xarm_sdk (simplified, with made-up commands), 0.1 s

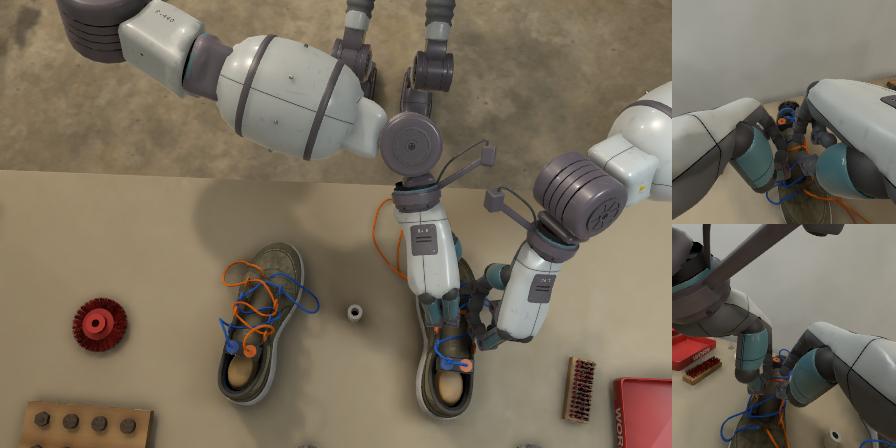R 836 140 145, 35 36 -87, 93 0 38, 3, tips 21 41 153, 24 75 155, 9 54 93. L 838 176 122, 7 -37 -93, -98 -21 1, 0, tips 23 -49 133, 28 -65 136, 9 -56 79. Base. Camera 980 5 1023, -27 -6 -96, -16 99 -1
right.set_servo_cartesian([835.7, 139.6, 144.8, 156.5, -19.3, 98.1])
right.set_gripper_position(22)
right.move_thumb(21.0, 41.1, 152.9)
right.move_index(23.8, 75.1, 154.5)
right.move_middle(8.9, 54.1, 93.2)
left.set_servo_cartesian([837.9, 175.6, 121.7, 179.6, -21.9, -77.8])
left.set_gripper_position(0)
left.move_thumb(22.9, -49.2, 133.5)
left.move_index(28.2, -65.1, 135.9)
left.move_middle(8.9, -56.1, 78.8)
base.move(0.0, 0.0, 0.0)

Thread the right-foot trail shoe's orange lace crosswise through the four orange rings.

right.set_servo_cartesian([837.4, 141.7, 140.7, 156.6, -18.6, 98.1])
right.set_gripper_position(23)
right.move_thumb(21.1, 40.8, 153.0)
right.move_index(23.6, 75.4, 154.6)
right.move_middle(8.9, 54.0, 93.3)
left.move_thumb(25.4, -57.8, 129.3)
left.move_index(29.6, -56.1, 130.8)
left.move_middle(8.9, -56.1, 78.7)
